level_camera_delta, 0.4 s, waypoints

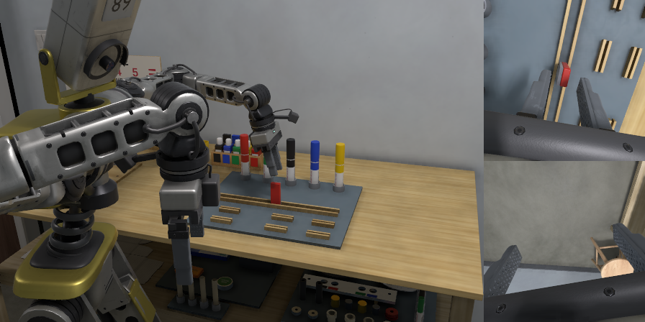R -86 397 629, 0 100 0, 6 0 100, 110. L 73 578 1324, 24 97 -9, -36 0 -93, 32. Base. Camera 1524, -1 38 92, 100 4 0

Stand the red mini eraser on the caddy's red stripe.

R500500500 L500549500500500499500 B500500500
